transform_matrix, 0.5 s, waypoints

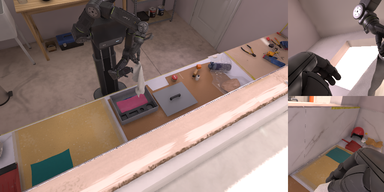R 536 9 490, 50 1 -87, 18 -98 9, 0, tips 13 37 105, 20 43 106, 4 40 106, -11 38 102, -23 40 92. L 429 5 277, 94 -4 33, 17 -79 -59, 34, tips 12 -16 105, 18 -62 105, 3 -62 106, -10 -63 102, -23 -65 92. Base. Camera 1190 -386 1248, -46 33 -83, 50 86 7
right matrix: 0.846 0.183 0.501 0.536 0.206 -0.979 0.011 0.009 0.493 0.093 -0.865 0.490; gripper: 0.000; thumb: 0.013 0.037 0.105; index: 0.020 0.043 0.106; middle: 0.004 0.040 0.106; ring: -0.011 0.038 0.102; little: -0.023 0.040 0.092
left matrix: -0.279 0.173 0.945 0.429 -0.611 -0.791 -0.036 0.005 0.741 -0.587 0.326 0.277; gripper: 0.034; thumb: 0.012 -0.016 0.105; index: 0.018 -0.062 0.105; middle: 0.003 -0.062 0.106; ring: -0.010 -0.063 0.102; little: -0.023 -0.065 0.092
base: 0.000 0.000 0.000

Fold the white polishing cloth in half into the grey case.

right matrix: 0.846 0.183 0.501 0.536 0.206 -0.979 0.011 0.009 0.493 0.094 -0.865 0.490; thumb: 0.014 0.051 0.100; index: 0.017 0.034 0.102; middle: 0.004 0.036 0.103; little: -0.024 0.040 0.092
left matrix: -0.289 0.331 0.898 0.444 -0.782 -0.623 -0.022 -0.003 0.552 -0.709 0.439 0.283; thumb: 0.013 -0.015 0.104; little: -0.023 -0.065 0.091
